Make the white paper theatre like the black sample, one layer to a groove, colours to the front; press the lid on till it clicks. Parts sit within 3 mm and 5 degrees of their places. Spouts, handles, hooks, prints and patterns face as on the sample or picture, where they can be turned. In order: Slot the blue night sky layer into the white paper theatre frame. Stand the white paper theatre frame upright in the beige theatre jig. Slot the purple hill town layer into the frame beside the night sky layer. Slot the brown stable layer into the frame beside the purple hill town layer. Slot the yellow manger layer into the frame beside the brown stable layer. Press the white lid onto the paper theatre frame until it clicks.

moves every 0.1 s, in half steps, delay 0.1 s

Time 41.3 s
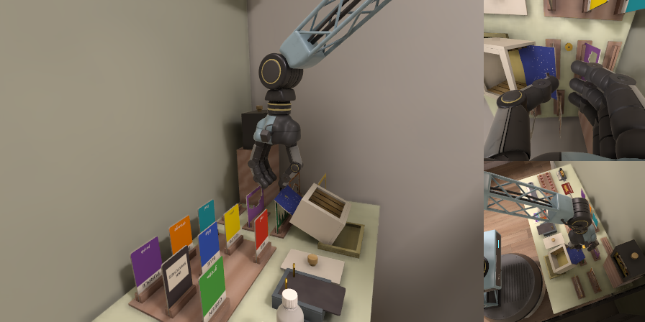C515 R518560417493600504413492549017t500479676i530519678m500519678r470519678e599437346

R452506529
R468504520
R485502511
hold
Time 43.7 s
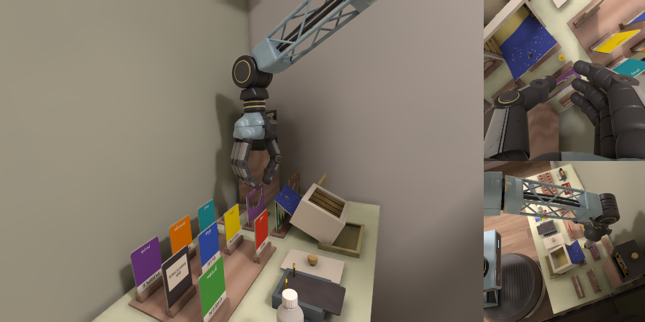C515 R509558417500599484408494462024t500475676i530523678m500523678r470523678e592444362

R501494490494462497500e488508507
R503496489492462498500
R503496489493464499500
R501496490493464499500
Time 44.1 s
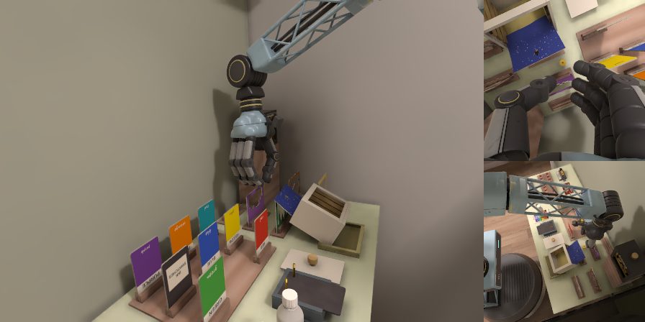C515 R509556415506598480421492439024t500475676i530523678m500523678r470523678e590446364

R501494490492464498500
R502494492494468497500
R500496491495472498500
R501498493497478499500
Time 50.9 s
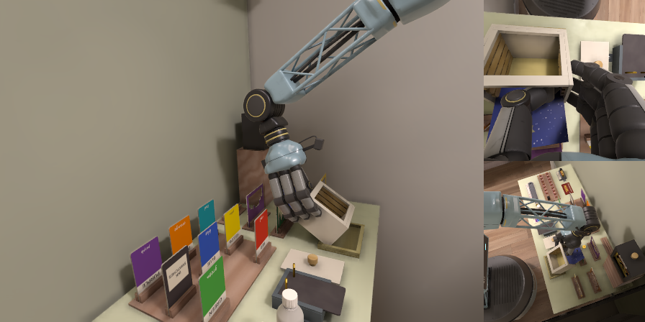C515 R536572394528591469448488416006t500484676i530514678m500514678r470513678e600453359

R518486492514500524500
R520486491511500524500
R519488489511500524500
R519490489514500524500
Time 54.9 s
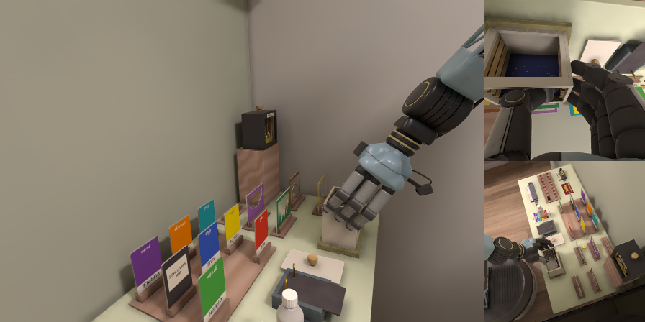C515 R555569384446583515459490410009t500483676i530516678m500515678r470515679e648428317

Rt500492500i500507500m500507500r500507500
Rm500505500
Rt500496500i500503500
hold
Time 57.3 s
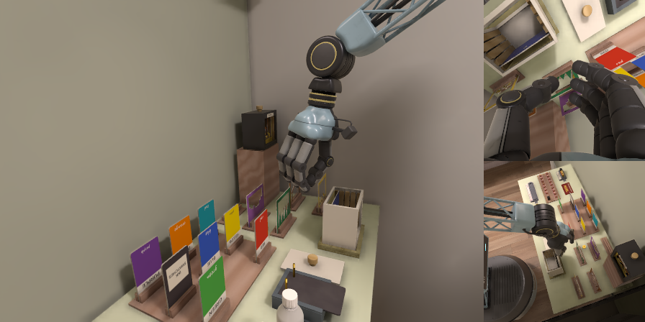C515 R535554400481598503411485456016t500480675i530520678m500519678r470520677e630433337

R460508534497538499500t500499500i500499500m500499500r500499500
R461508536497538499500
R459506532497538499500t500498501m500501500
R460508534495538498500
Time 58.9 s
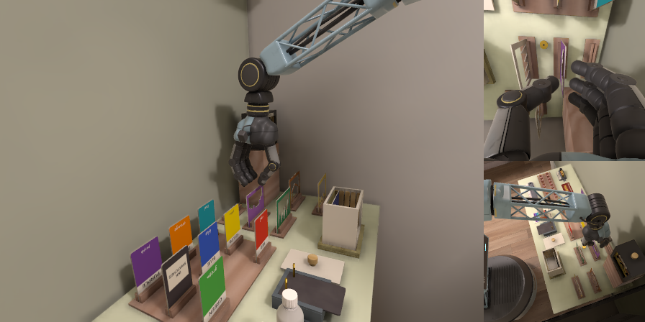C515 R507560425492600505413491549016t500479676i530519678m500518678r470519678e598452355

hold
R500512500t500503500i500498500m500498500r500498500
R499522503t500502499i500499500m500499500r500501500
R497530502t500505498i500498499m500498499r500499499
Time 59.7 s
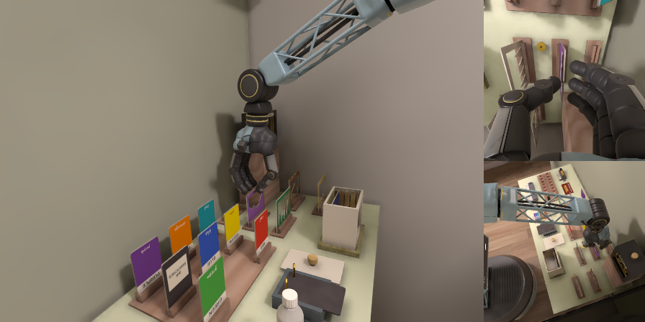C515 R506567425492600505413491548011t500482675i530516678m500517678r470517677e596454356

Rr500499500
Rt500498501
Rt500500501m500499500r500499500
Rt500503500i500496500m500496500r500496500
Rt500504500
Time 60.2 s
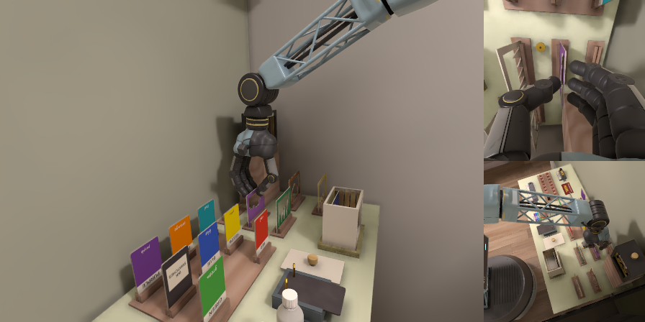C515 R506568425492600505413490548010t500482676i530516678m500516678r470516678e596454357

Rt500505500m500496500r500496500
Ri500496500m500496500r500496500
Rt500504500i500496500m500496500r500496500
Rt500504500m500496500r500496500
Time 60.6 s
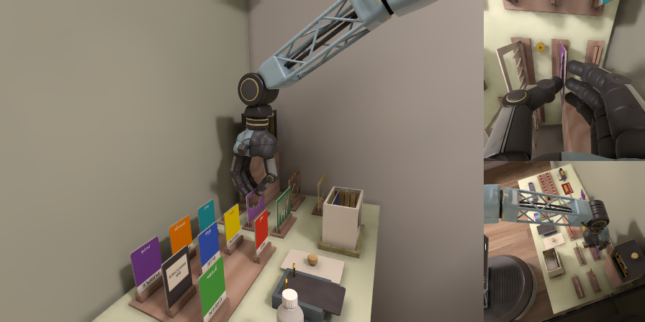C515 R506568425492600505413490548001t500487676i530512678m500511678r470512678e596454357

Rt500499500i500496500m500501500r500496500
Rt500502499i500501500m500499499r500500499
Rt500504498i500500499m500497498r500500499
Rt500506497i500500499r500500499
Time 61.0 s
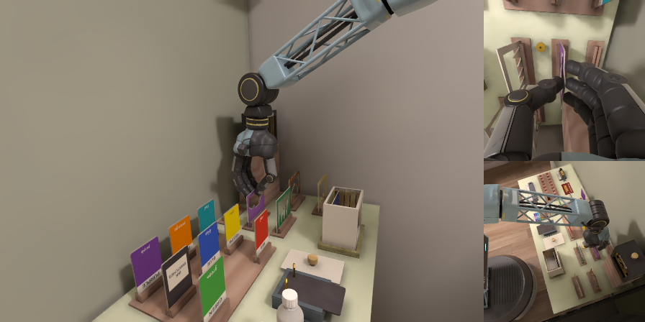C515 R506568425492600505413490548000t500487676i530509678m500511678r470508678e596454357

Rt500505498m500496499
hold
hold
R500480500
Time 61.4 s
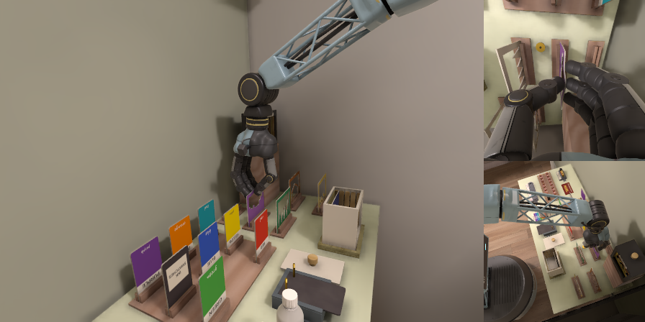C515 R506568425492600505413490548000t500489675i530509677m500511678r470509677e596454357

R500460500
R500444500
R502438499
R511420496
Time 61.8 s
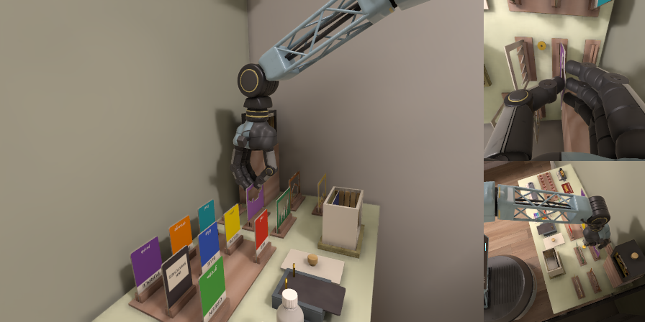C515 R506562425492600505413490548000t500489675i530509677m500510678r470509677e597453355

R525408488
R546410479
R565424468
R581446461
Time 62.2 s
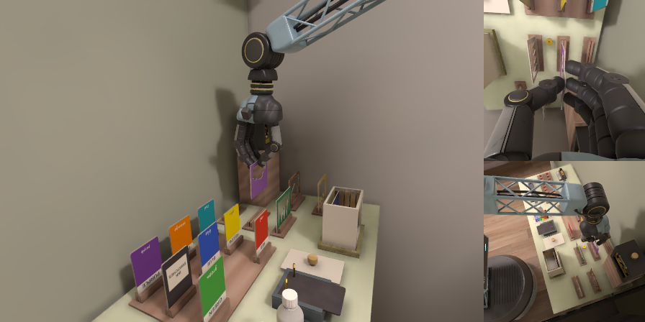C515 R511544423491599505413490548000t500489675i530509677m500511678r470509677e605446350

R592464455497500499500
R595484453
R600494453
R600502453498502497500
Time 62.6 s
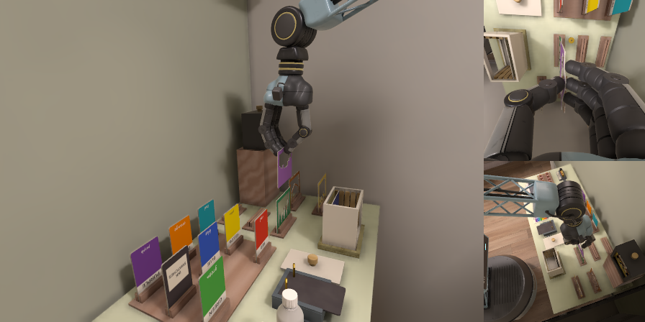C515 R529536414491599505413490548000t500489675i530509677m500511678r470509677e621437339

R598504454
R590504456
R583502460
R564502471
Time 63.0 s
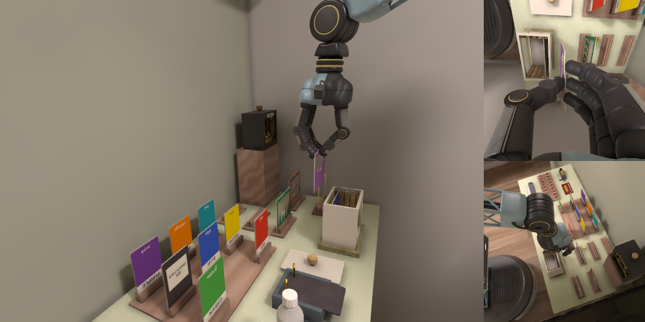C515 R551537403492600504413491549000t500489675i530509677m500511678r470509677e639430325

R542502481
R520500491
hold
R500500500t500503499m500495498
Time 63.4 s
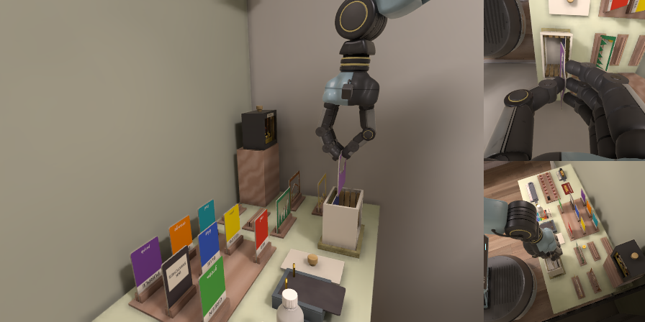C515 R559537399492600504413491549000t500489675i530509677m500510678r470509677e643429321

hold
hold
R498502497
R496506493
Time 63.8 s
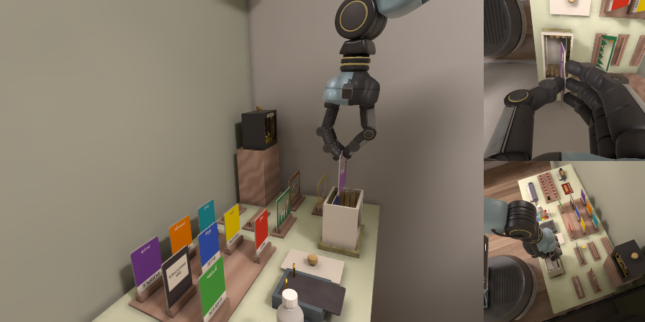C515 R559537399492600504413491549000t500489675i530509677m500510678r470509677e643429322

R495508491
R495506491
R498506492
R499506494
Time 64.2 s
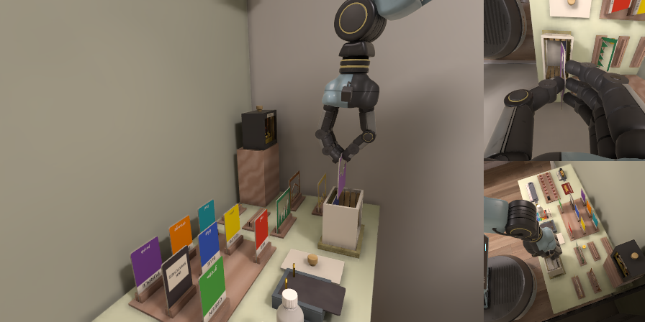C515 R558538398492600504413492549000t500489675i530509677m500510678r470509677e642429321

R498508497
R499510498
R500512500
R500512500
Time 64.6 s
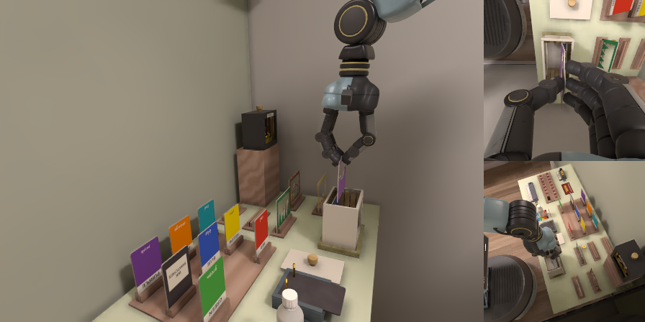C515 R558540397492600504413492549000t500489675i530509677m500510678r470509677e642429322

R500512500
R500512500
R500512500
R500512500
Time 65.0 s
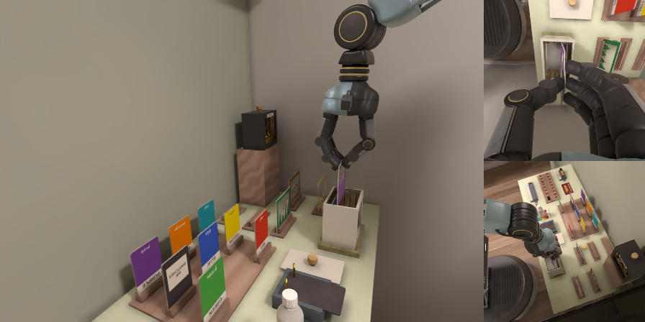C515 R558543397492600504413491549000t500489675i530509677m500510678r470509677e641429322

R500512500
R500512500
R500508500
hold
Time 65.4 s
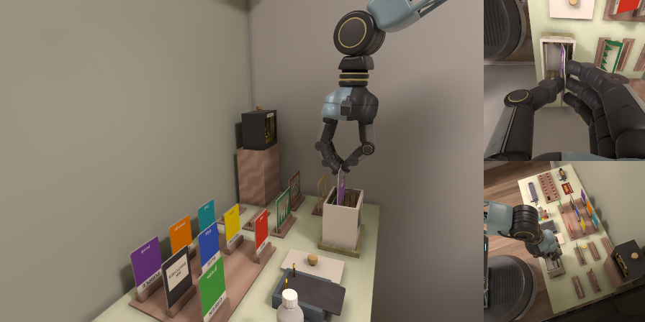C515 R558545397492600504413492549000t500489675i530509677m500510678r470509677e641429323

hold
R500514500
R500528500t500502499m500496499
R500540500t500501500m500499500
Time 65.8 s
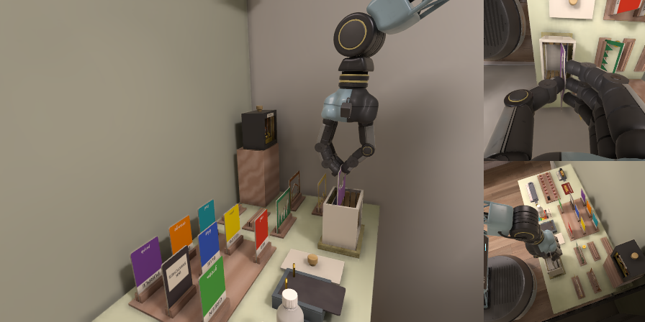C515 R558546397492600504413491549000t500489675i530509677m500510678r470509677e640429323

R501544502t500499500i500501500m500501500r500501500
R501546502
R500544500t500499500i500502500m500501500r500502500
R502536499t500499500i500502500m500501500r500502500
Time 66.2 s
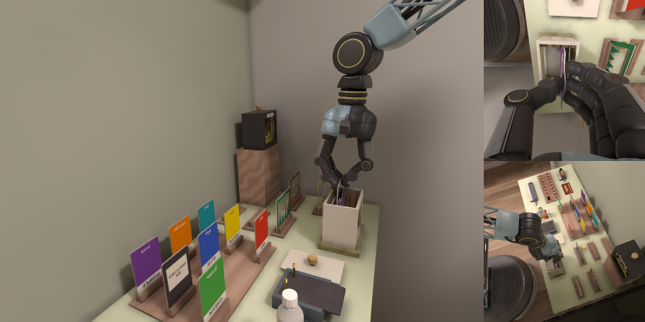C515 R558555397493600504413492549000t500488676i530510677m500511678r470509677e637430326

R500524500t500496500i500504500m500503500r500504500
R500512500m500504500
Ri500502500
Rt500497500i500502501r500502501
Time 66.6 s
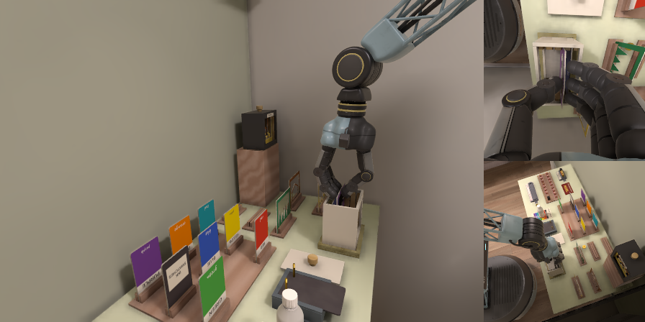C515 R558561397493600504413492549005t500485676i530513677m500514678r470512677e635431328

Ri500502501r500502501
Rr500502501
R498492505
R496476514i500501500
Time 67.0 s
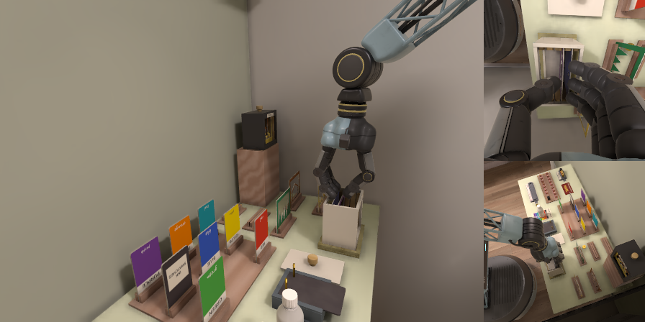C515 R558561397492600504413492549010t500482676i530515678m500516678r470515678e635431328

R490470535t500497500i500504500m500503500r500504500
R479478565
R472494589500498500500r500503500
R468506598
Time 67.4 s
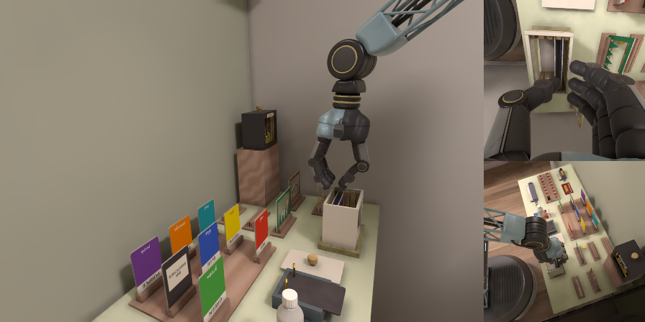C515 R556556404492600504413491549013t500481676i530517678m500517678r470517678e633432331

R470510597
R468514598
R471512599
R470514597
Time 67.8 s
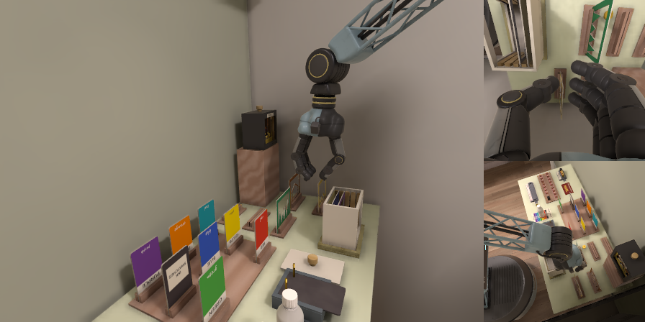C515 R549558425492600503413492548016t500480676i530519678m500518678r470518678e623438345

R471512595504500503500
R473512586
R478508572
R484506553501500502500
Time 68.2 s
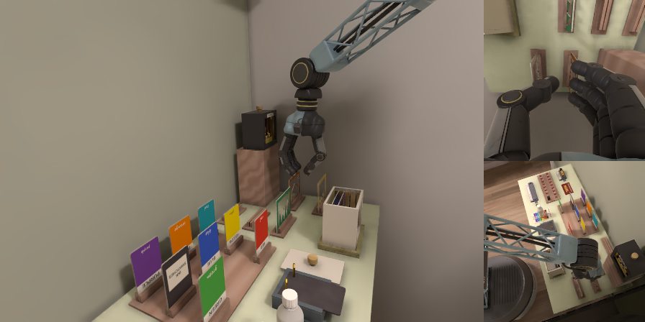C515 R543560444492600504413491548016t500480676i530519678m500518678r470518678e614446358

R489504529
R495500512
hold
hold
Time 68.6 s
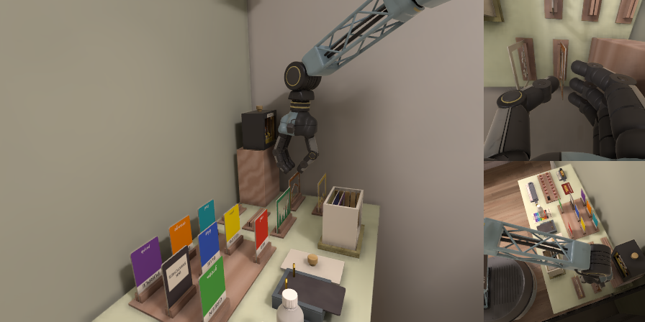C515 R540561452492600504413491548016t500480676i530519678m500518678r470518678e611450364

hold
R498516501t500502500i500497500m500498500r500498500
R498530501t500502499i500499500m500498499r500499500
R497538504t500501500m500498500
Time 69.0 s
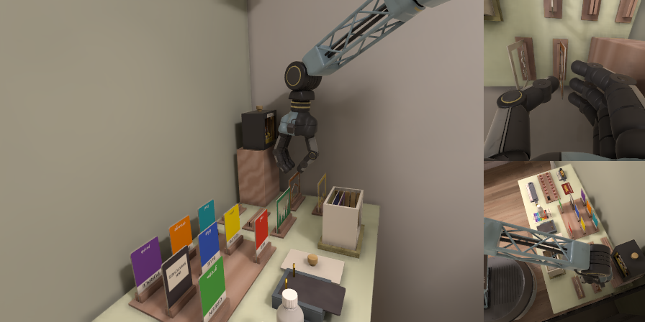C515 R541562452491600505413490548015t500480676i530518678m500518678r470518678e611450364

R499528503
R500516500t500503499i500499499m500498499r500498499
Rt500499500i500501500m500499500r500500501
R500500500t500502500i500499500m500498500r500499500
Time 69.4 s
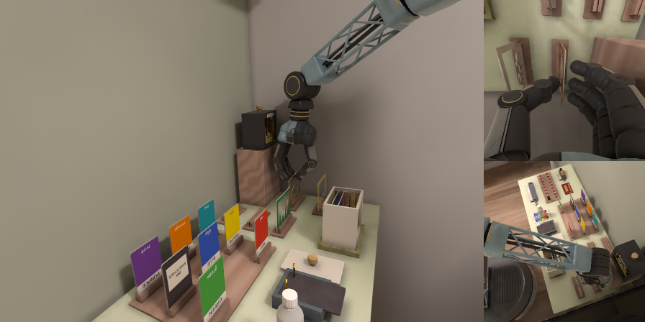C515 R540568452491600504413490548012t500481675i530517678m500516678r470517678e610451366

Rt500500501i500500501m500500501
Rt500503501i500496501m500496500r500496500
Rt500504500i500496500m500495500r500495500
Rt500505500i500495500m500494500r500495500
Rt500505500i500494500m500495500r500495500
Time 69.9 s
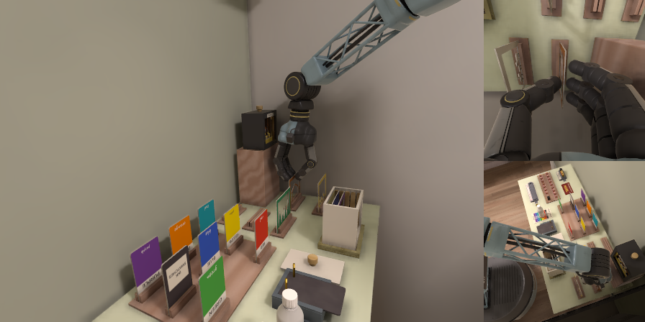C515 R540568452491600504413490548003t500485676i530514678m500511678r470513678e610451366

Rt500505500i500495500m500495500r500495500
Rt500505500i500494500r500495500
Rt500502499i500499499m500498499r500499499
Rt500504498i500499499m500496498r500499499
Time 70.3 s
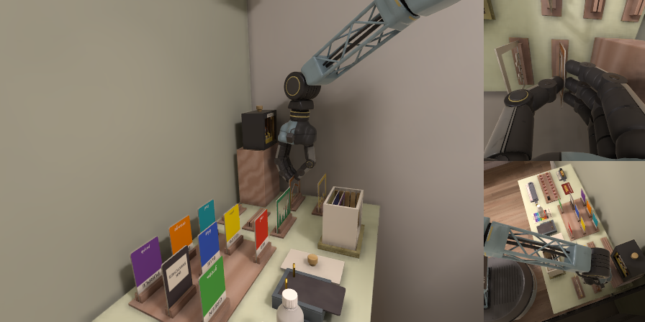C515 R540568452491600504413490548000t500488676i530508678m500510679r470508678e610451366

Rt500504497
Rt500506497i500498499m500494497r500498499
R500498500m500494498
R500482500t500505498
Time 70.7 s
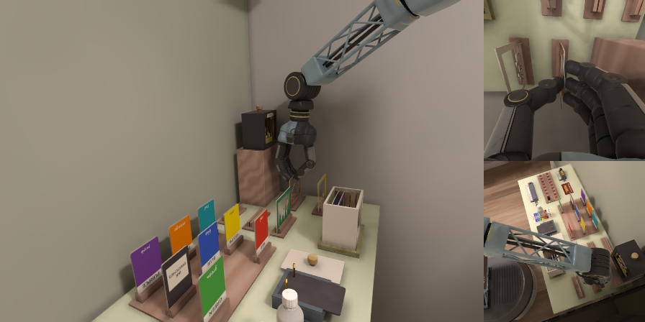C515 R540568452491600504413490548000t500488675i530508677m500509678r470508677e610451366

R500462500
R502444499
R501436497
R505420488
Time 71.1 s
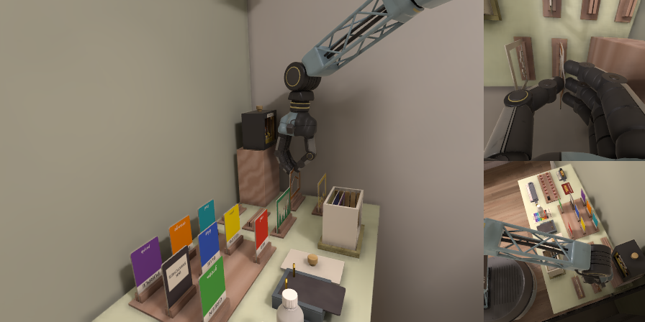C515 R540560452491600505413490548000t500488675i530507677m500509679r470507677e611450364

R510408476
R519408452
R526424432
R533448415
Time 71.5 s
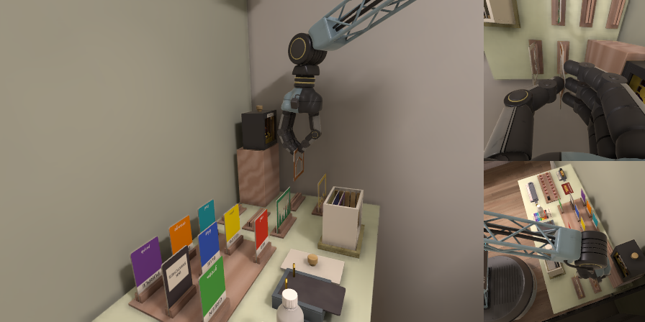C515 R543542445491599505413490548000t500488675i530507677m500509679r470507677e617444356

R538466408499500498500
R541484401
R542494399
R541502397498502497500
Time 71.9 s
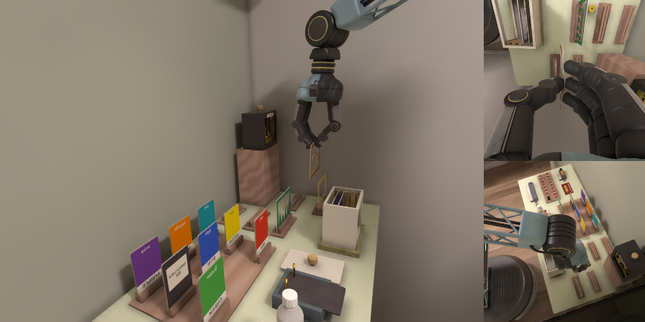C515 R551536426491599505413490548000t500488675i530507677m500509679r470507677e628435341

R540502400
R537502406
R535502416
R526502437
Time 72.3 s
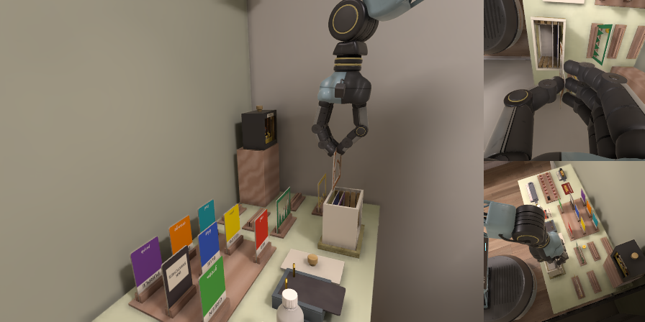C515 R560536403492600505413491549000t500488675i530507677m500509679r470507677e642429323

R518502458
R509502479
hold
hold
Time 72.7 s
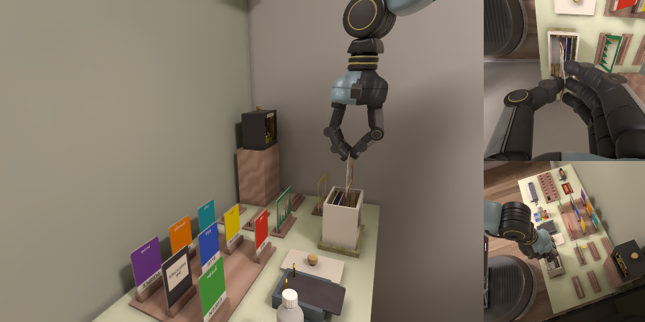C515 R562537397493600505413491549000t500488675i530507677m500509679r470507677e645428319

hold
R499500498
R495502496
R494506494
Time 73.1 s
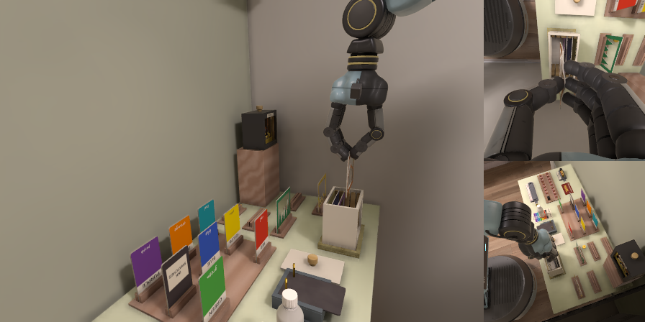C515 R562537397493600504413492549000t500488675i530507677m500509679r470507677e645428319

R495508491
R495506491499500503500t500504499m500493497
R496506493
R497506495
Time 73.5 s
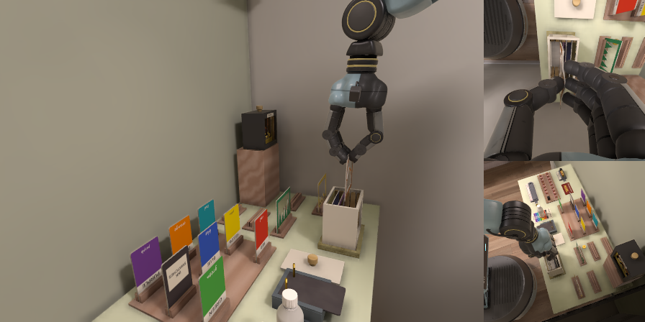C515 R561538396492600504413491549000t500488676i530507677m500509679r470507677e645428319

R498510497
R499510498
R500512500
R500512500
